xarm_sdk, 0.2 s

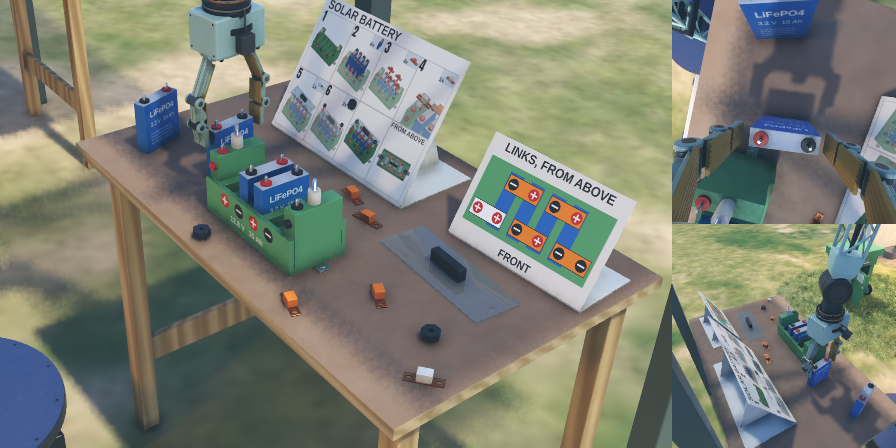R 570 -276 903, 0 0 -100, 99 14 0, 126. Base. Camera -320 -1713 1787, 53 65 -55, 79 -61 3
arm.set_servo_cartesian([570.5, -276.5, 903.5, -179.8, -0.2, 98.2])
arm.set_gripper_position(610)
base.move(0.0, 0.0, 0.0)

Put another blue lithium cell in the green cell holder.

arm.set_servo_cartesian([570.8, -275.5, 898.5, -180.2, 0.0, 98.2])
arm.set_gripper_position(416)
base.move(0.1, -0.2, 0.0)
